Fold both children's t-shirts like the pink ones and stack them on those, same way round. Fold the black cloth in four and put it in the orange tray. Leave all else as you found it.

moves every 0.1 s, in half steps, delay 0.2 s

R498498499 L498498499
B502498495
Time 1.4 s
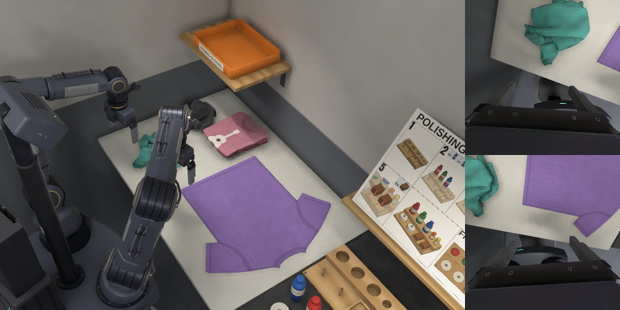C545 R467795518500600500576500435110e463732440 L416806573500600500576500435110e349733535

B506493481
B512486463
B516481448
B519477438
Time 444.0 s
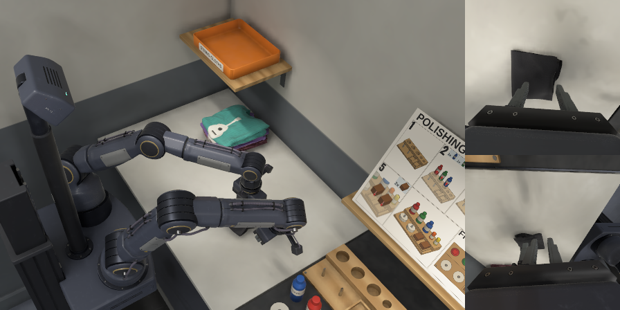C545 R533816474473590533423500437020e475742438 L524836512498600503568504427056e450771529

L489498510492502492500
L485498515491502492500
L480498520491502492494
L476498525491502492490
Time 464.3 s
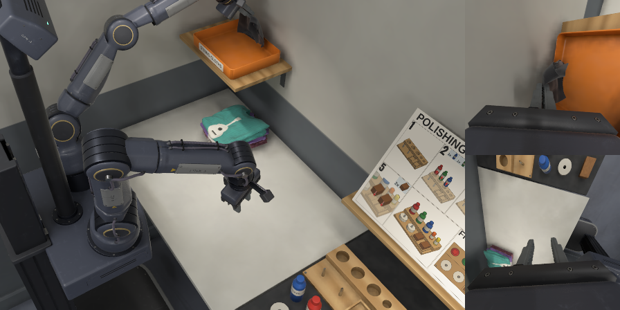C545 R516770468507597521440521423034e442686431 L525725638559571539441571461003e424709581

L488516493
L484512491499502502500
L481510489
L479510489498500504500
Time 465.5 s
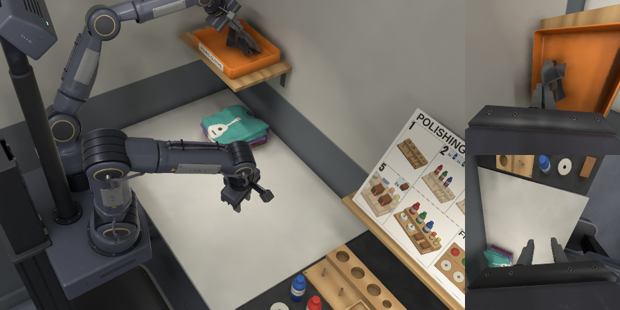C545 R516770468507597521440521422034e442686431 L515735631554576536436565458003e412700580

L479524489495500507500
L479524489494500508500
L480524487494500508500
L480524487493500510500
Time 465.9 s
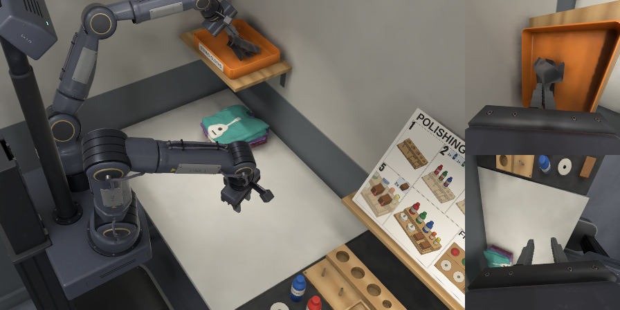C545 R516770468507597521440521422034e442686431 L511740629551580533433560456003e410698579

L483524488494500508500
L486524492494500508500
L490524493495500507500
L493520497
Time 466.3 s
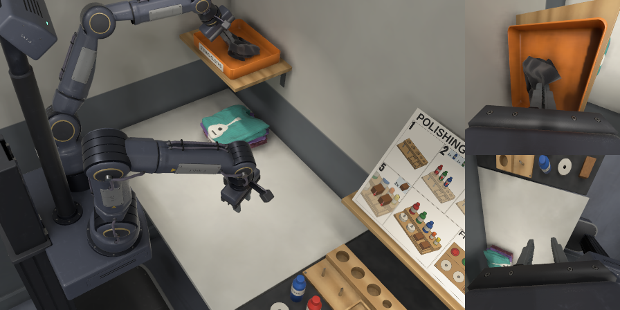C545 R516770468507597521440521422034e442686431 L508746627545584529430554454003e409698579

L494520498499500502500
L494518498499500502500
L494518498
L494516498499500502500
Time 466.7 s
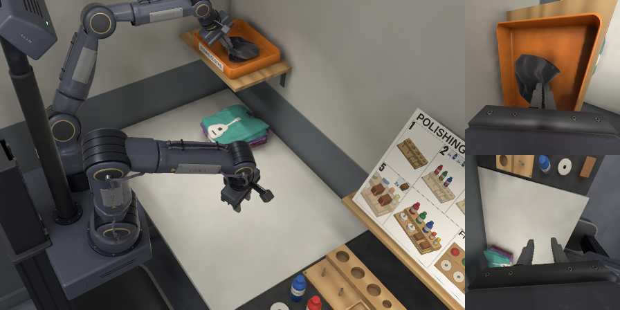C545 R516770468507597521440521422034e442686431 L507751626543586528428551452003e409699580

L496514498499500502500
L496514498499500502500
L498508499499500502500
hold
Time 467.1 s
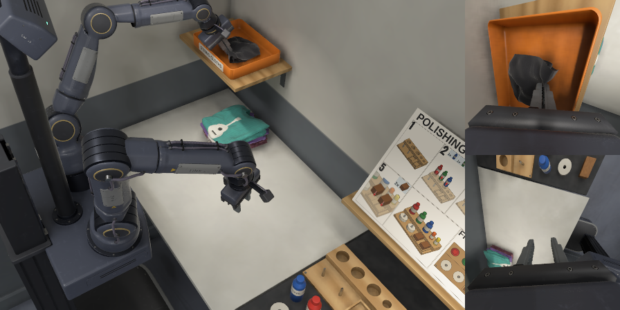C545 R516770468507597521440521422034e442686431 L506755626541587527427550452003e409699580

hold
hold
L501482503
L506466507
L508456506499502502500
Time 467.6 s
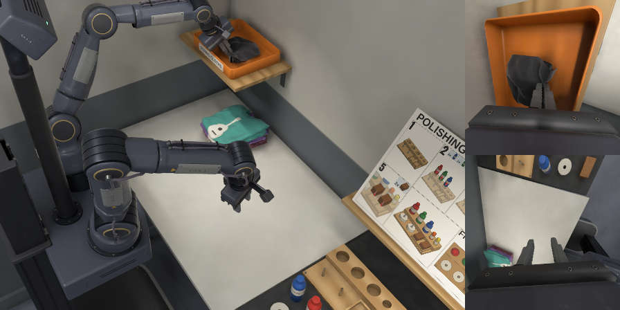C545 R516770468507597521440521422034e442686431 L507755626541587527427549452003e410699580

L507454505
L504454502499500502500
L502452501
L498448499
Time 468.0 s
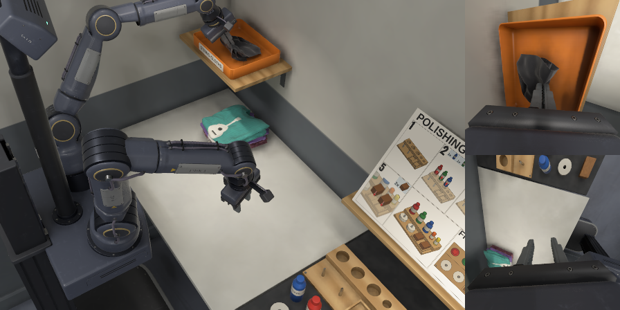C545 R516770468507597521440521422034e442686431 L508747627540588526426548452003e413701581

L496444498
L496442498
L496442498
L494446498
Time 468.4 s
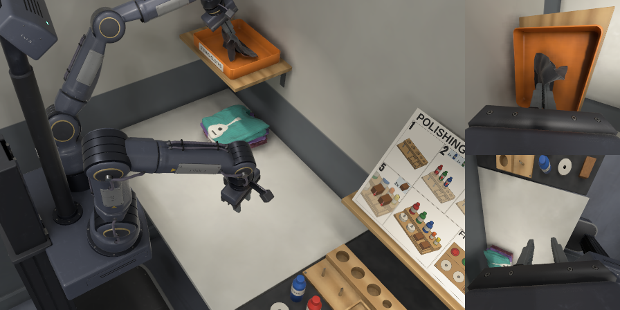C545 R516770468507597521440521422034e442686431 L509736627540588526426548452003e416702580

L491450496
L484452491497500501500
L478456486497500503500
L469460480498500504500
